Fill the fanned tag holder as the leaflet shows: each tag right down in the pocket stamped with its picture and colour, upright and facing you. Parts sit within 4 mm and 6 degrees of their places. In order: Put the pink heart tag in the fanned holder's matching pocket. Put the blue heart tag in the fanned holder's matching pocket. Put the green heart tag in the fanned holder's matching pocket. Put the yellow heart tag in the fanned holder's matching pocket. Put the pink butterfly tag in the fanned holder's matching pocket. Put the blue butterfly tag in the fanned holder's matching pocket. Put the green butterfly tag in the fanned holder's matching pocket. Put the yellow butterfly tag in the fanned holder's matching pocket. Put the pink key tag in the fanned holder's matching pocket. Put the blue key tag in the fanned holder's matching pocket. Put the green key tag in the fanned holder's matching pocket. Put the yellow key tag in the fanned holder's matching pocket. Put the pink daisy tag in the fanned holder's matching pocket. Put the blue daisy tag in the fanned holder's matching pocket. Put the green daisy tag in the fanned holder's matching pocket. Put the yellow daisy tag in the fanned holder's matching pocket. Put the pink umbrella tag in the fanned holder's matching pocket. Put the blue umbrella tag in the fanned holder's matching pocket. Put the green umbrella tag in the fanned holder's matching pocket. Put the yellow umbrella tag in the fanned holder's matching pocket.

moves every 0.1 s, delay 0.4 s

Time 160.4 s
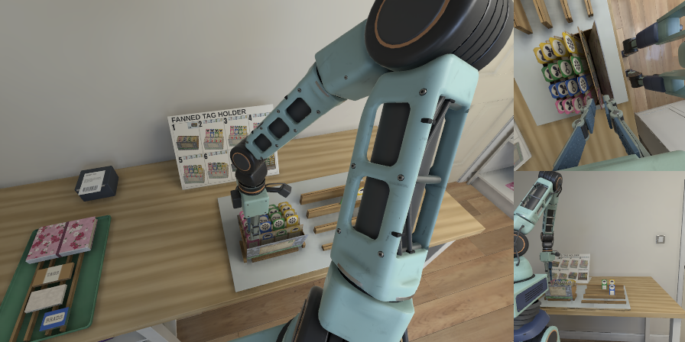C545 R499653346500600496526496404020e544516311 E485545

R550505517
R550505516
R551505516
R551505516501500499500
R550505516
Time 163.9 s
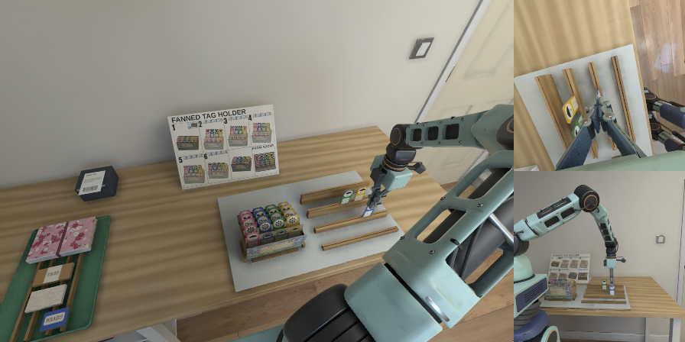C545 R599668379500600500526500403000e591546308 E485545

R499470500
R495458498
R488454496
R475458491
R463469487
R454480484
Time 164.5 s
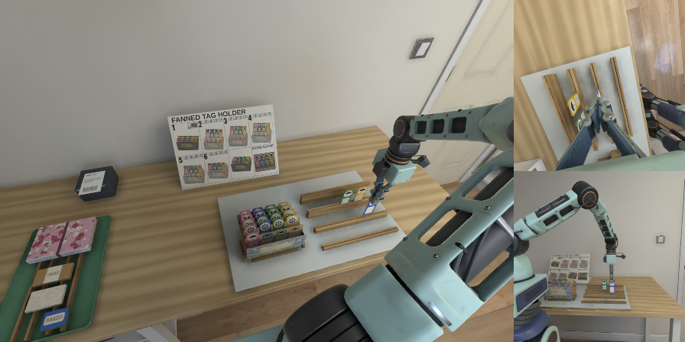C545 R598660379500600500526500403000e591544306 E485545

R450489483498500501500
R449493483e480483495
R449494483e481485495
R449494483499500501500
R448494483
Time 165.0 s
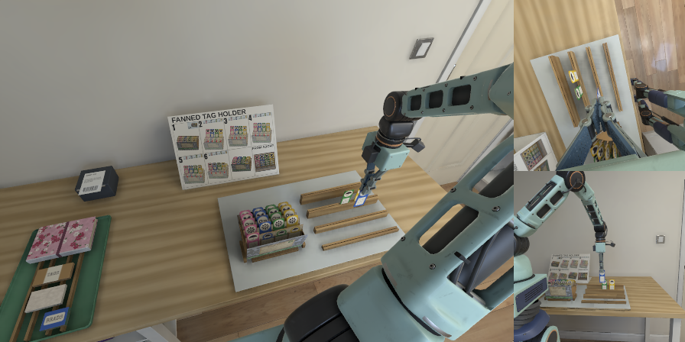C545 R580642373501600500526500403000e580527298 E485545

R449494483498500500500
R449494482
R450494483
R448494483
R448494483499500501500e480492498
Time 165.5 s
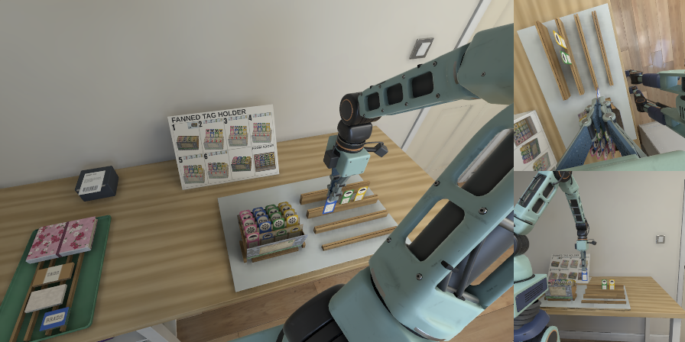C545 R552638363501600499526498404000e567517295 E485545

R450495483
R451500483498500501500
R454506484
R469516490
R487521495
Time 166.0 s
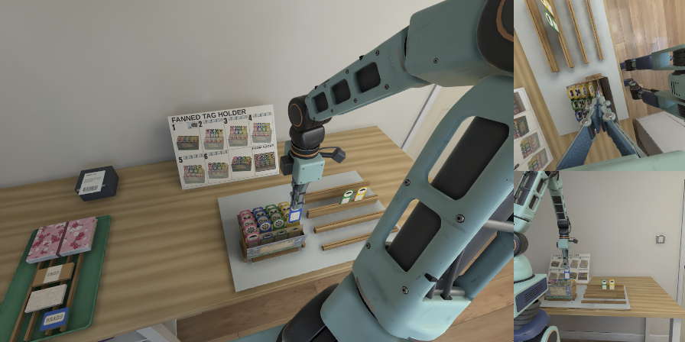C545 R522635352501600497526497404000e550509293 E485545

R497515498
hold
hold
hold
hold
